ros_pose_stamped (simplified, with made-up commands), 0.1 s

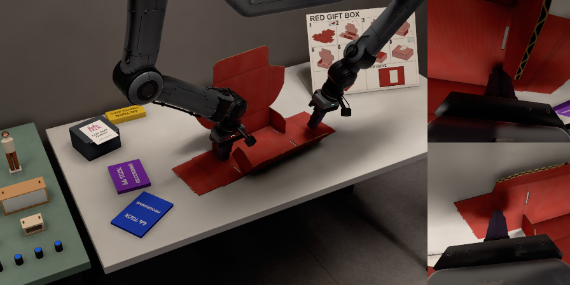R 229 -277 41, 21 27 -94, -30 93 20, 0. L 214 45 17, 21 5 -98, -24 97 0, 7. Base. Camera -1036 553 1045, 76 -29 -59, -36 -93 -1
right_pose: {position: {x: 0.2288, y: -0.2773, z: 0.0409}, orientation: {x: -0.137, y: 0.975, z: 0.121, w: 0.123}}
right_gripper: {position: 0.0000}
left_pose: {position: {x: 0.2142, y: 0.0453, z: 0.0175}, orientation: {x: -0.122, y: 0.987, z: 0.013, w: 0.106}}
left_gripper: {position: 0.0067}
base: {forward: 0.0000, left: 0.0000, turn_left: 0.000}

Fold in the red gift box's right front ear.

right_pose: {position: {x: 0.1930, y: -0.3034, z: 0.0404}, orientation: {x: -0.138, y: 0.973, z: 0.122, w: 0.137}}
right_gripper: {position: 0.0003}
left_pose: {position: {x: 0.2148, y: 0.0463, z: 0.0096}, orientation: {x: -0.122, y: 0.987, z: 0.014, w: 0.106}}
left_gripper: {position: 0.0056}
